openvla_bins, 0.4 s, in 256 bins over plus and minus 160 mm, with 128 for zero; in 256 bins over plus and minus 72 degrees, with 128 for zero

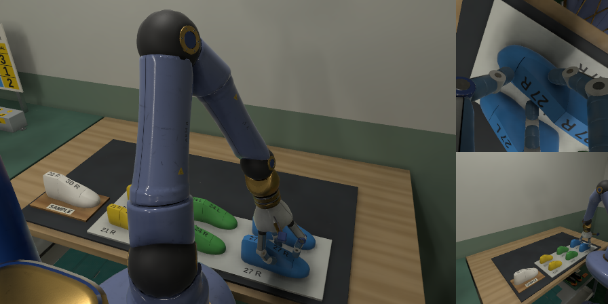R 130 240 874, 27 87 42, -89 6 44, 46, tips 0 -32 147, 26 16 146, -26 15 146. Base. Camera 731, 0 -85 -52

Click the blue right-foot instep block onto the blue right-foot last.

128 127 127 128 128 128 62 128 128 128 132 130 129 125 130 129 128 128 128
